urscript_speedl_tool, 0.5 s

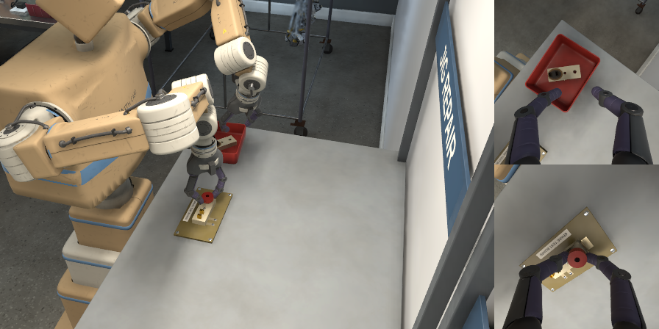R -100 841 888, -1 100 0, 84 0 55, 22, tips 0 -18 145, 0 20 146. L -25 779 1112, -18 91 39, 91 0 42, 47, tips 0 32 146, 0 -32 147. Base. Camera 1699, 0 64 77, 100 0 0

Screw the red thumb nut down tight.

speedl(in_tool([0.000, 0.000, 0.000, 0.00, 0.00, 0.00]), a=5) # right
rq_move(192) # right
set_thumb([0.000, -0.080, 0.043]) # right
set_index([0.000, 0.108, 0.067]) # right
speedl(in_tool([0.000, 0.000, 0.000, 0.00, 0.00, 0.00]), a=5) # left
rq_move(159) # left
set_thumb([0.000, 0.000, 0.000]) # left
set_index([0.000, 0.000, 0.000]) # left
set_base([0.000, 0.000, 0.000])
